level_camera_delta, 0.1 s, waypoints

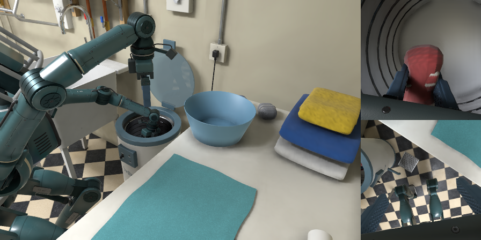R -104 354 703, 0 100 0, 18 0 -98, 110. L -181 937 1166, -22 97 -13, 67 25 70, 35. Camera 1433, 1 54 84, 100 -2 0

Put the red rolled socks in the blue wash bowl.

R500500500500500500500 L509426513494525497498
